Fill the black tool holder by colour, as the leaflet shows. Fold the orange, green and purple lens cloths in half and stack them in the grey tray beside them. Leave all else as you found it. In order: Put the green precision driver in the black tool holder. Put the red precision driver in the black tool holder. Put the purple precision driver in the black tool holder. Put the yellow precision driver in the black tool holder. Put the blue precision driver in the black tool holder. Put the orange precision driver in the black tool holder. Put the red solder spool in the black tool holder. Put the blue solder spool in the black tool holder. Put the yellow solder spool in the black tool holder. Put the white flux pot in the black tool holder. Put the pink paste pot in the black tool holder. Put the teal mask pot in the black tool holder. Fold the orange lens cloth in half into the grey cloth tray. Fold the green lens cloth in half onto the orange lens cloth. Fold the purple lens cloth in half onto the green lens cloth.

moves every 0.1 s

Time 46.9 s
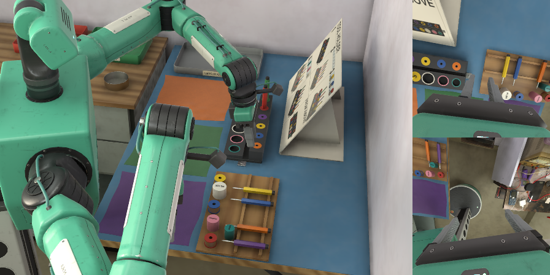C538 R480711458493600499517500401110e467697377 L532763582516599497482500402031e474701662

L495511450502500515500
L495512450502500515500
L495512450503500515500e535506448
L495511451503500515500e531508447
L495510451502500516500e527511445
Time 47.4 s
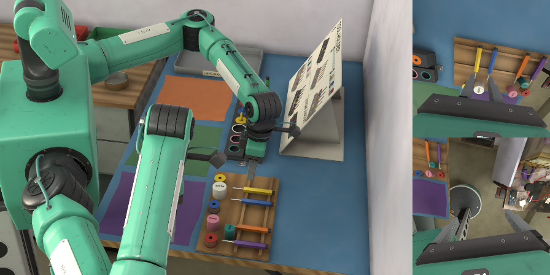C538 R480711458493600499517500401110e466696377 L530769555488599503482501402031e494704635

L495510451502500516500
L495510451503500515500
L495509450503501514500
L495510451502501515500
L495510452502500515500e507518435
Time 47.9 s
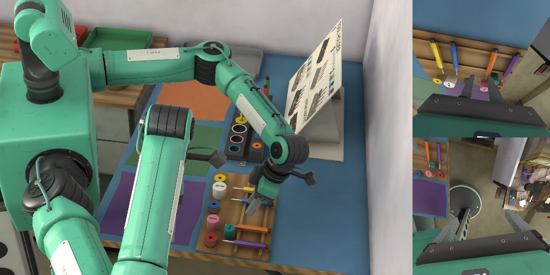C538 R480711458493600499517500401110e467697377 L528775528460591508481500402031e504713604

L495511456502500513500
L496512462502500511500
L497515475501500508500
L498516487501500504500
L499517496
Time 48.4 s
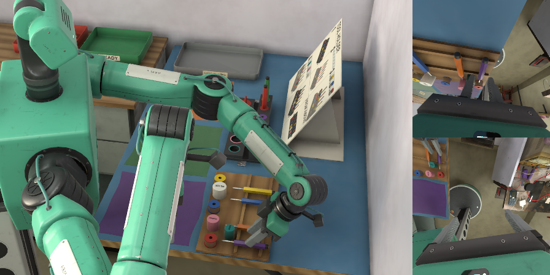C538 R480711458493600499517500401110e467696377 L527782511443582511482500402031e503722579

L499517500
L499512501
L499508500
L499503500
hold
